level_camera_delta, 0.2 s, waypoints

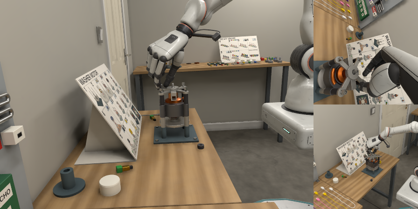R 12 170 900, -24 94 25, -72 0 -70, 9, tips 20 43 177, 23 86 178, 9 62 106, -14 57 94, -30 56 84. Base. Camera 1165, -2 27 96, 100 6 0

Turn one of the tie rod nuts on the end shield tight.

R508500524500500500496t503504500i499500501m500500499r500500500l500500500 B500500501
